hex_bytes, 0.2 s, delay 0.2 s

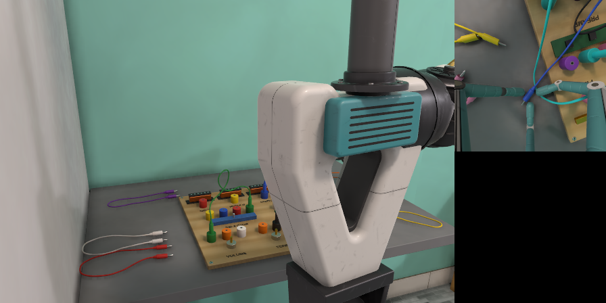R 325 526 1072, -8 99 -13, -85 0 52, 25, tips 0 -19 168, 16 10 167, -17 10 168. Base. Camera 516, 0 31 95, 100 1 0

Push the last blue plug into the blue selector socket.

800800800800800800DB3800800800800800800800800800800800800
